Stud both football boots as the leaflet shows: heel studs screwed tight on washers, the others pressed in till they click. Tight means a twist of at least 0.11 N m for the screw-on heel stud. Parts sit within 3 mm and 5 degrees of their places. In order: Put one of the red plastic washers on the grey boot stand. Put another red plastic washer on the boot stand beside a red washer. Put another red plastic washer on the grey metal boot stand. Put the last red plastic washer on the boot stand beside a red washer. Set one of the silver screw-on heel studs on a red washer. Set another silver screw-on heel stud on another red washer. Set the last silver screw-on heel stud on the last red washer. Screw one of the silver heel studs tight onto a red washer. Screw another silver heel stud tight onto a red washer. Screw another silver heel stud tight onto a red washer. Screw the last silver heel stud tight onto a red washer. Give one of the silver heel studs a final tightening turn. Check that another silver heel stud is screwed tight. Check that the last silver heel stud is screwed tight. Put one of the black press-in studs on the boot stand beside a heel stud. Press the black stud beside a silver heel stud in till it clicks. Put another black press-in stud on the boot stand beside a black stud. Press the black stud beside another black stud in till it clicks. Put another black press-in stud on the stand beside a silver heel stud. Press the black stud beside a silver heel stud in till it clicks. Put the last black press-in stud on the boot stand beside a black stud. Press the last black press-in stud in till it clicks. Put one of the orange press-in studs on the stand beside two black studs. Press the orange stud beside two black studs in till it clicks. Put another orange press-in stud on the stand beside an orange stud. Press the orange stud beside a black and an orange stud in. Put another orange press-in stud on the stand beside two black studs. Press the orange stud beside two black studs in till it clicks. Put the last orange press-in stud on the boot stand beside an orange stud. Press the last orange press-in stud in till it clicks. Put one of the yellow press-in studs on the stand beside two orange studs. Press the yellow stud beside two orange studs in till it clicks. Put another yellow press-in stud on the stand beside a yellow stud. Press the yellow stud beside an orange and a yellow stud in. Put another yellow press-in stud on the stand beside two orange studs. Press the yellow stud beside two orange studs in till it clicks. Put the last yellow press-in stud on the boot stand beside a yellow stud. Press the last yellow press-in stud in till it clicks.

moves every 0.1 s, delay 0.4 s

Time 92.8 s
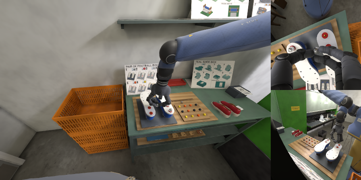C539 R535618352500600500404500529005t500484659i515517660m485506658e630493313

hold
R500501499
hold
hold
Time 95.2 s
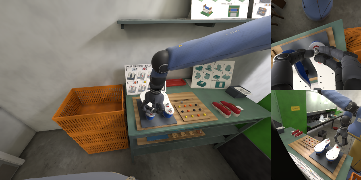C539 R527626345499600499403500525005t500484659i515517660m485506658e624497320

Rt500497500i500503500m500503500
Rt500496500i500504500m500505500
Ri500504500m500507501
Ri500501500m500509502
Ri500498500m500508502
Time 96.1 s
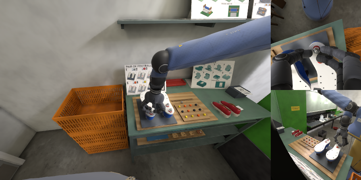C539 R527626345499600499403500525016t500479659i515522661m485513659e624497320

R498497499
R498494499
R499489499
R499484500
R499485500
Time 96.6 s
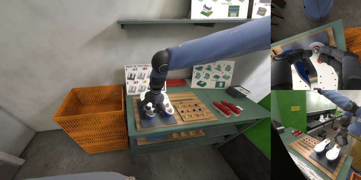C539 R527626345499600499403500525017t500479658i515519660m485519660e624497320

R498492499500500499500
hold
hold
R499499500
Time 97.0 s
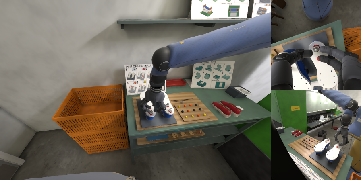C539 R527622345499600500403499525017t500480659i515519660m485519660e624495318

hold
R500498500
R502495501
R506492504
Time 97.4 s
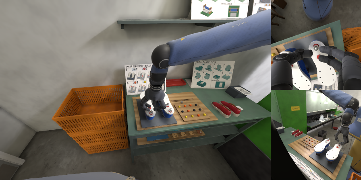C539 R527620345500600500403500525017t500480659i515519660m485519660e624494318

R518492511
R531495519
R541498525500501500500e527503482
R545500528e526504482
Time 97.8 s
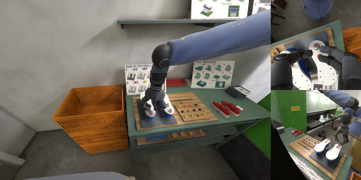C539 R527619345500600499403500524017t500480659i515519660m485519660e624493317

R545500529501501500500e524505483
R546501529e523507484
R546502529501501499500e520507486
R546503529e517508489
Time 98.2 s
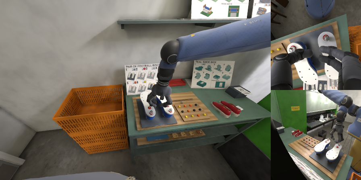C539 R540618353500600499403500525017t500480659i515519660m485519660e633494311

R546505529501501499500e515509491
R546507529e513510493
R546510529501501499500e511512496
R545513528e509513499
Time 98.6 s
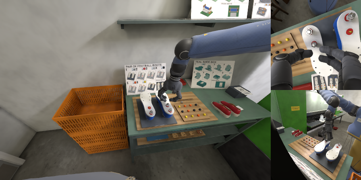C539 R560619366499600499403499526017t500480659i515519660m485519660e642496304

R543517527500501499500e507515502
R541522526e506518504
R538529524501501499500e505522507
R532535520e505525508
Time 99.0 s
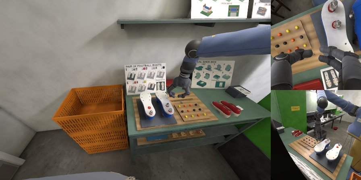C539 R580622379499600499404499527017t500480659i515519660m485519660e648499301

R522538514501501499500e503526510
R512537509e502525510
R504527504
R499516500
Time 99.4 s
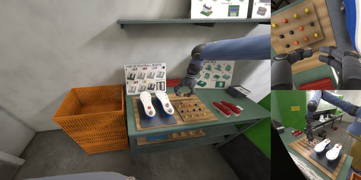C539 R599632390499600499404500528017t500480659i515519660m485519660e650506302

R498506499
R498502499
hold
hold
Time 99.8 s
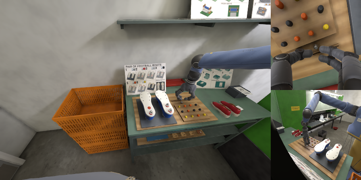C539 R606647395499600499404500529017t500480659i515519660m485519660e651516306

hold
R499506499
R499513499
R500513499
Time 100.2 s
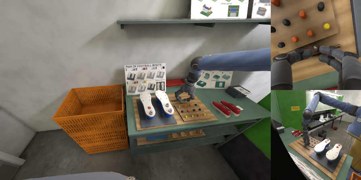C539 R606650395500600500404500529017t500480659i515519660m485519660e651517306

R500507500
R499502500
hold
R498499499t500504500i500495500m500496501
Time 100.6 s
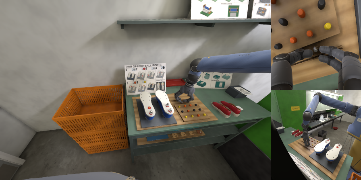C539 R606653395500600499404500529017t500480659i515519660m485519660e651519307

Rt500505500
Ri500494499m500495500
Rt500501500i500498500m500495500
Rt500499499i500499499m500495500
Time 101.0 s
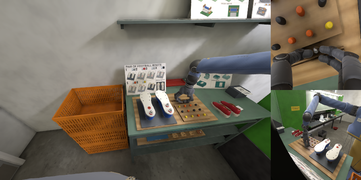C539 R606655395500600500404500529017t500480659i515519660m485519660e652521307

Rm500495500
Rm500495500
Rt500501499m500501500
Rt500503499i500497499m500500499
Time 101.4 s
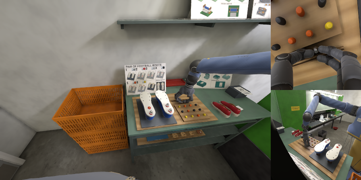C539 R606655395500600500404500529010t500483659i515516661m485513660e652521307

Rt500505498i500496498m500499499
Rt500506498i500495498m500497499
hold
Ri500494497
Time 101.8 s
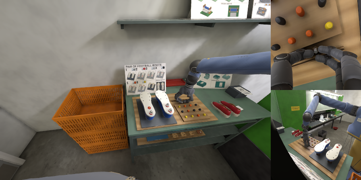C539 R606655395500600500404500529008t500482658i515516660m485509659e652521307

hold
hold
R499494500
R499488500
R497479499e499490497
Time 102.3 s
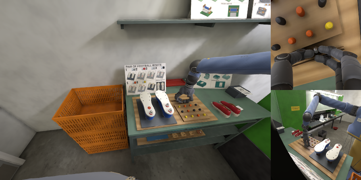C539 R606655395500600500404500529006t500483659i515516661m485507658e652521307

R494471497e497483496
R486462494
R477457490
R468458487
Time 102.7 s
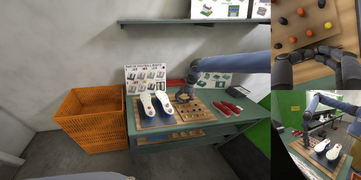C539 R606652395500600500404500529006t500483659i515516661m485507658e652520307

R462464484e491480499
R456471482e489483502
R453476481e488487505
R451482480e487490507
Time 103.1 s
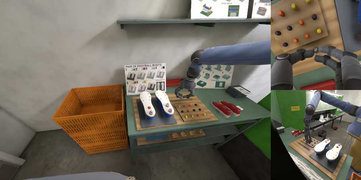C539 R599636392500600500404500529006t500483659i515516661m485507658e651510304

R450485479e486492509
R450489478e485494511
R449491479e483495513
R448493479e482497514
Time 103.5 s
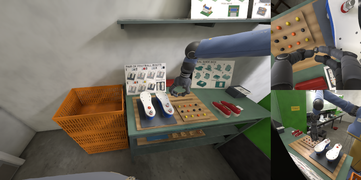C539 R581624384500600500404500529006t500483659i515516661m485507658e647502304

R448494479e480498515
R449496479e479499516
R450498479e477499517
R453499480
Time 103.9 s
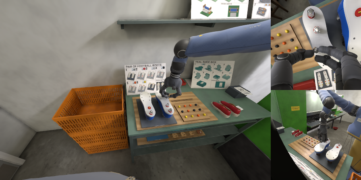C539 R560620375500600500404500529006t500483659i515516661m485507658e639498308

R459499482
R466500485
R474501489
R484503493
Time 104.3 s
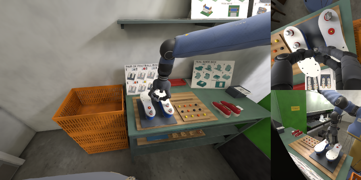C539 R539619366500600500404500529006t500483659i515516661m485507658e629496315

R492504496
hold
R499500500
hold
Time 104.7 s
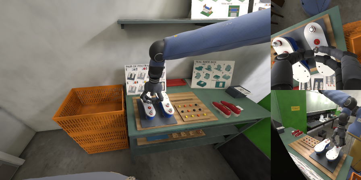C539 R526620361500600500404500529006t500483659i515516661m485507658e621496321

hold
hold
hold
hold
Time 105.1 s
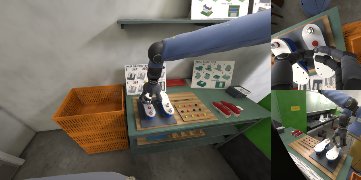C539 R525621360500600500404500529006t500483659i515516661m485507658e620497322

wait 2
R498502494
R498504489
R499504490
R499503495
R499502498
R498502499
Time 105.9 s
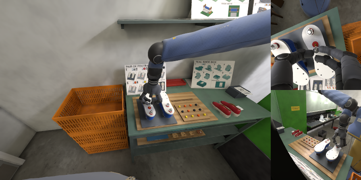C539 R525622359500600500404500529006t500483659i515516661m485507658e620497322

R498503499
R498503499e500501501
R499501499
hold
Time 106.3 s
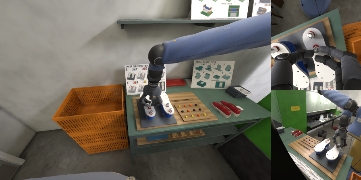C539 R525623357500600500404500529006t500483659i515516661m485507658e621499322

Ri500492497m500499500
hold
Rt500504498i500494498
Rt500501499i500498499m500501500
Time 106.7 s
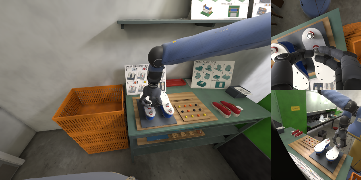C539 R525625357500600500404500529006t500484659i515516661m485507658e620499322

Rt500499500i500501499
Rt500497500i500502499m500503500
Rt500496500i500504499m500504500
Rt500496500i500504500m500509501
